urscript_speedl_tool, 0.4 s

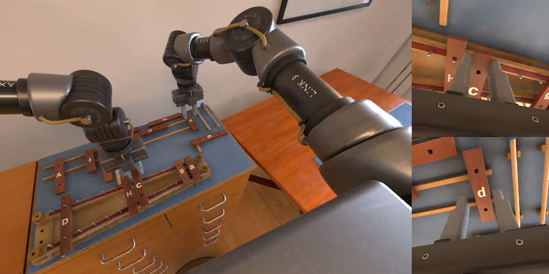R -68 508 562, 0 100 0, 89 0 46, 33. L -219 491 277, 0 100 0, 89 0 45, 23. Base. Camera 1522, 0 76 65, 100 0 0

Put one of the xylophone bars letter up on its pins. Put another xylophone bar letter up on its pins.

speedl(in_tool([-0.007, 0.002, 0.044, 0.00, 0.00, 0.02]), a=5) # right
rq_move(179) # right
speedl(in_tool([-0.002, -0.003, 0.020, -0.02, -0.01, 0.00]), a=5) # left
rq_move(255) # left
set_base([0.000, 0.000, 0.000])
